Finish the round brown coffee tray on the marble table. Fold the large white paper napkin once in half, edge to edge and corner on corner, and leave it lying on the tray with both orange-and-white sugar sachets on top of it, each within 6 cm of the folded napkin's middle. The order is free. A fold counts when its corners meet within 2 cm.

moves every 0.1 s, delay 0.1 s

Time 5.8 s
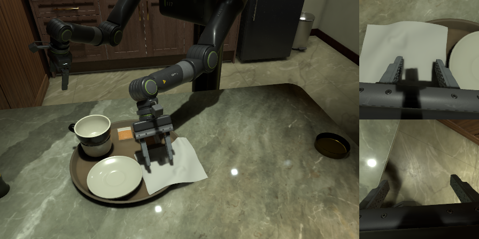C538 R378648495471595508442475578110e423622553 L484659392521582447407500464058e519616479

L501508501500499500500
L501507502
L500504505500502500500
L499502508500503501500
L498502509500503500500
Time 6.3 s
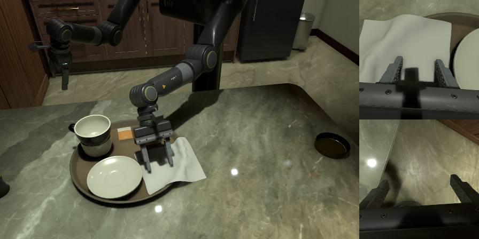C538 R378648495471595508442475578110e423622553 L484663392520582446406500465058e520617480

L498502509501504500500
L497502509501504500500
L498502508501503500500
L499502506
L500500504
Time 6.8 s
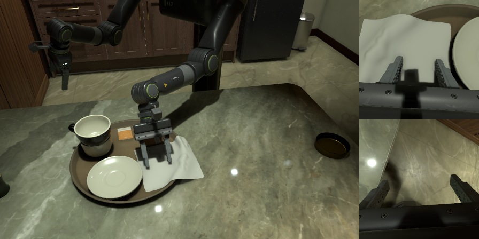C538 R378648495471595508442475578110e423622553 L483663395517582445404500470058e521621482

L500492503
L502482503
L507474504
L515475507500500500504
L525482510
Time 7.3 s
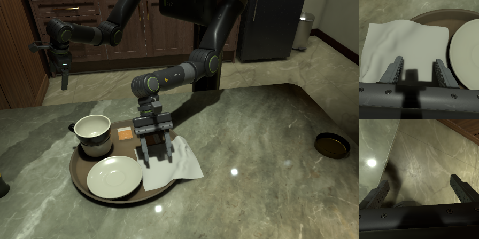C538 R378648495471595508442475578110e423622553 L484655397517582445404500471058e524623482

L534490512500500500506
L537495514
L535496513
L527497510
L518498507
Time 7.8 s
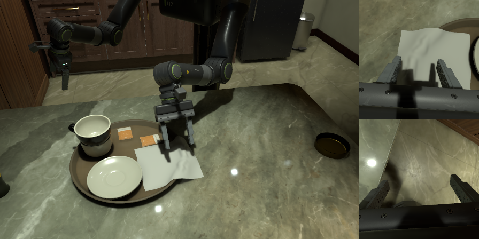C538 R378648495471595508442475577110e423622553 L502650403517582445404500471064e539632485

L508499504
L502499502
hold
hold
L502508497499500502500
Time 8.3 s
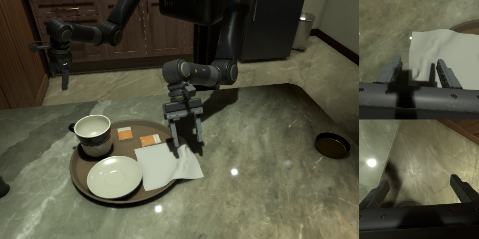C538 R378648495471595508442475578110e423622553 L506650404517582445404500471064e541633486

L503516494499500503500
L503517494499500503500
L501514495499500503500
L501513497
L501512499
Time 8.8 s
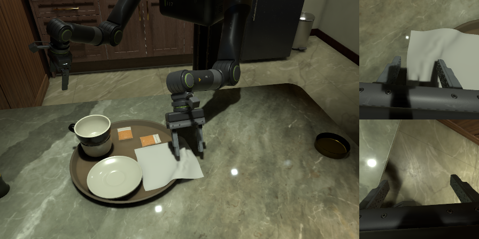C538 R378648495471595508442475578110e423622553 L507659401513582444405495471064e544634487

L501511501
L500509502
hold
L500500501
hold
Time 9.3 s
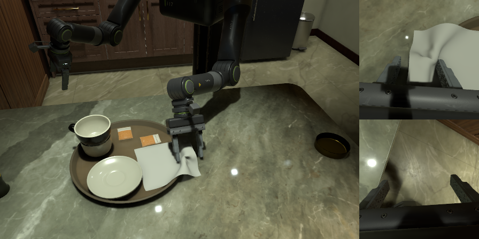C538 R378648495471595508442475578110e423622553 L507663401513582444405495471064e544635488

hold
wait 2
L498500500500500500492
L495500499500500500483
L493499499501500497500
L494498499502500495500
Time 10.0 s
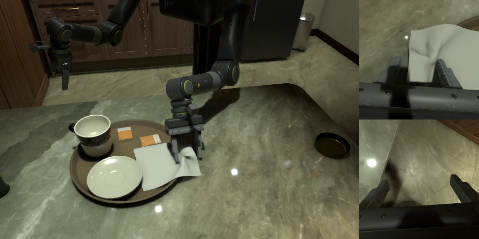C538 R378648495471595508442475578110e423622553 L505663400514582444404496471053e541634487

L497499500501500496500
hold
hold
L501500501500500500495
hold
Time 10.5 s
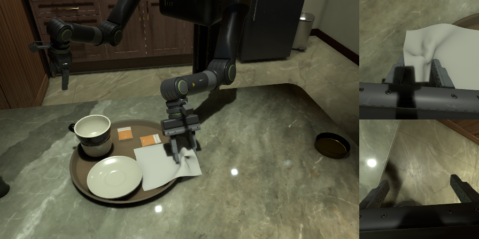C538 R378648495471595508442475578110e423622553 L504663400517582445404500471042e539633487

L501499501500500500497
L500496501499500504500
L499492501497500509496
L499488500496500513500
L499485500495500515494
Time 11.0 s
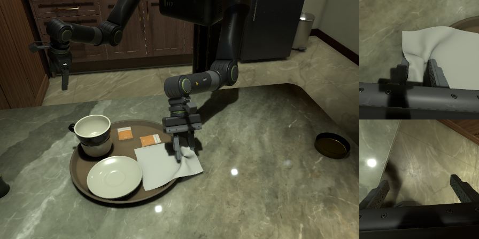C538 R378648495471595508442475577110e423622553 L503660400507581442405487471035e544635487

L500486501495500516500
L500487501495500515500
L500492501497500510500
hold
hold
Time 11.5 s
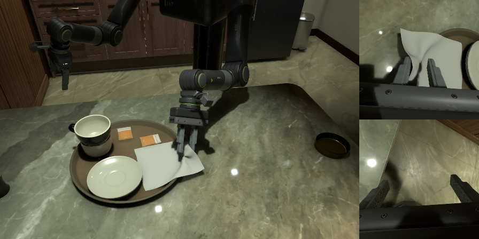C538 R378648495471595508442475578110e423622553 L503655400490577437410465472029e553637488

L500499501500500499471
hold
hold
hold
hold
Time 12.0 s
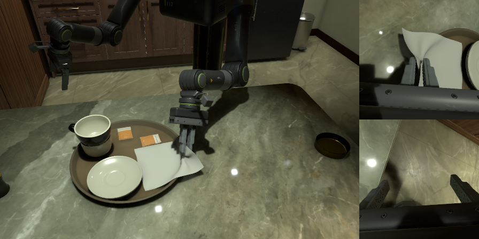C538 R378648495471595508442475578110e423622553 L503655400490577437410466472002e552637488

hold
L499498501
L499495501501500496500
L498492500503500491500
L495489500504500486500
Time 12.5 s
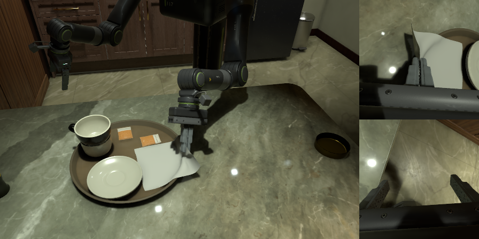C538 R378648495471595508442475578110e423622553 L503654399495579439408473472002e549635486

L492487499505500484500
L487486498505501485500
L482487497504503487500
L478488496502503491500
L477489496501503496500
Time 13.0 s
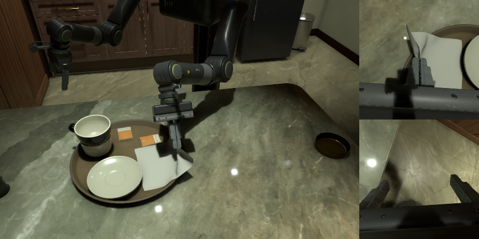C538 R378648495471595508442475578110e423622553 L494647397514582444404499474002e532625481

L480492497
L486495498500501499500
L493497500
hold
hold
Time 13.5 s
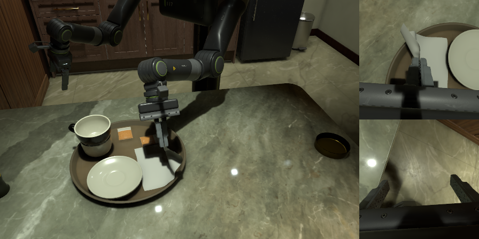C538 R378648495471595508442475578110e423622553 L488645396514582445403501476002e526621480

hold
hold
hold
L500500500
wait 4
L500499501
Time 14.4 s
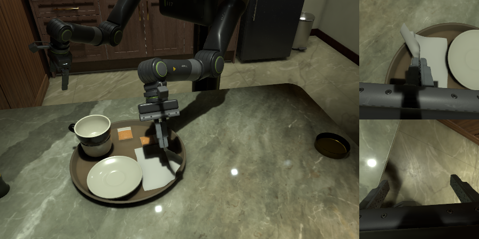C538 R378648495471595508442475578110e423622553 L487645396514582445403500476002e526621480

L494503498
L487506494
L483509492500499500500
L482510492
L483512493499498501500
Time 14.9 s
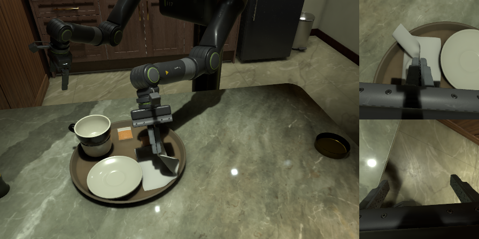C538 R378648495471595508442475578110e423622553 L480650392515582445403501475002e519614478

L485513495499497501500
L489512497500497500500
L493510499500497500500
L497505501
hold
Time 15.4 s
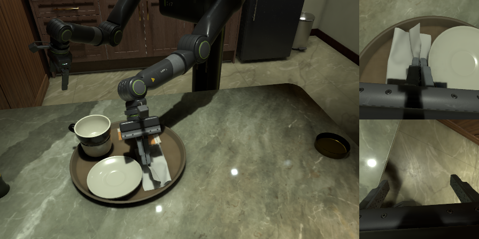C538 R378648495471595508442475578110e423622553 L474657389518582445405500469002e511604477

R501499501
hold
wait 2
L503498503
L503497504
hold
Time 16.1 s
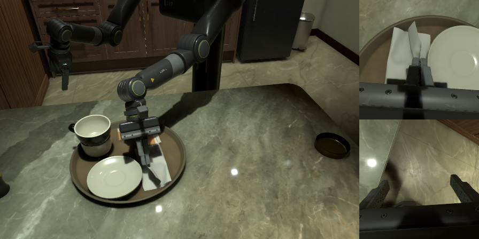C538 R378648495471595508442475578110e423622553 L475656389517582445405500470002e512605477

hold
hold
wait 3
L502499503500500500514
hold
hold
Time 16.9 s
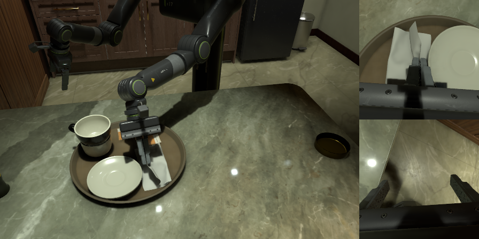C538 R378648495471595508442475578110e423622553 L475656390517582445405500470002e512606477

hold
hold
hold
L500495502500500500507
L497486501499500501500
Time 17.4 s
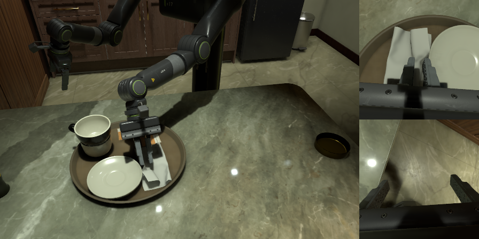C538 R378648495471595508442475578110e423622553 L475656390517582446405500470022e512605477

L495478501499500503503
L497474501499500503500
L500474501499500502500
L501479502499500502500
L502485502
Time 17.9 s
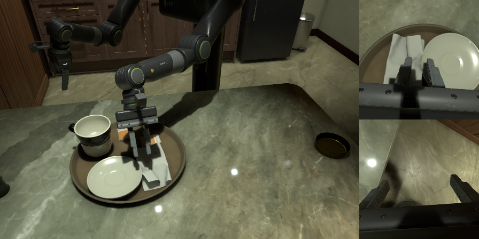C538 R378648495471595508442475578110e423622553 L472645389514582444405495470026e513605476

hold
hold
L501499502
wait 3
L501499501
hold
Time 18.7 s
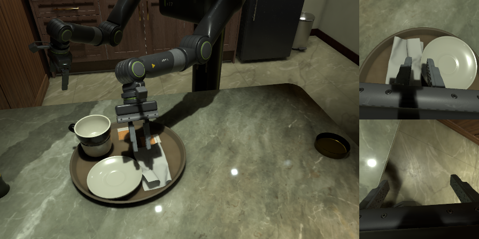C538 R378648495471595508442475578110e423622553 L473642389514582444405495470026e513605476

hold
hold
L504501498498505500492
L506504494496511499474
L509506489494516498500
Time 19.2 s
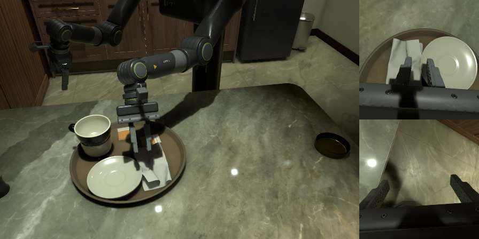C538 R378648495471595508442475578110e423622553 L474643388509580441403495477026e516609476

L511507486492521498500
L512510485491524498500
L512510485491524498500
L509509487492521498500
L506509490494515498500
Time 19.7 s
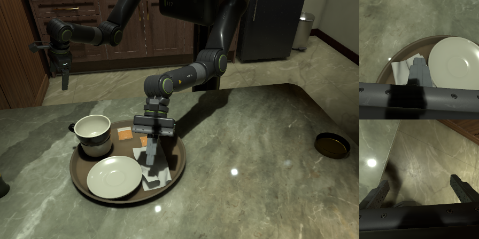C538 R378648495471595508442475578110e423622553 L479649379485570430402499520000e530620477

L502513493497508499500
L499516496
L498515497
L497513499
L497511500
